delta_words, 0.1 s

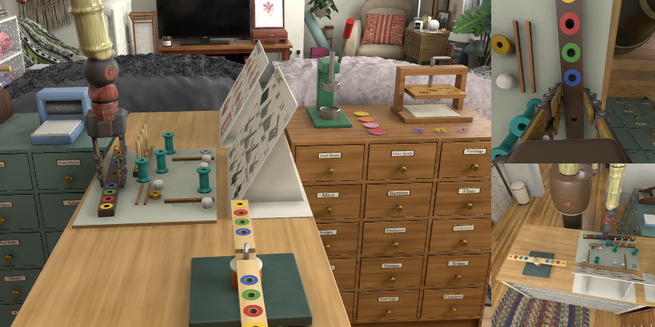R -347 541 1287, 0 100 0, -99 0 -13, 35. Base. Camera 574, 0 37 93, 100 1 0

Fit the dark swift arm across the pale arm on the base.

R right 1 up 18 tipaway 0 close 13 B500500500
